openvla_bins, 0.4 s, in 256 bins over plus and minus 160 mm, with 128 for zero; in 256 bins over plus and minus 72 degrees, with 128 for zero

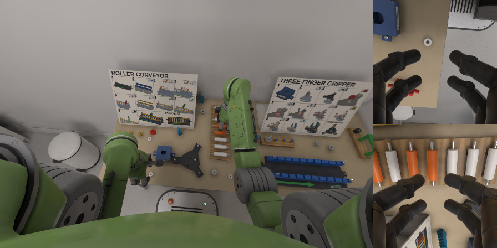R 174 2 776, 0 47 88, -10 88 -47, 23, tips 19 -19 146, 18 19 147, -18 20 147, -18 -19 147. L -165 186 631, 0 47 88, -2 88 -47, 33, tips 18 25 146, 18 -25 147, -18 -25 147, -18 25 147. Base. Camera 806, 0 -47 -88

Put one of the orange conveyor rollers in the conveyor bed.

133 137 148 128 128 128 45 128 128 128 128 128 128 128 128 128 128 128 128 127 128 128 128 128 128 67 128 128 128 128 128 128 128 128 128 128 128 128 128 128 128
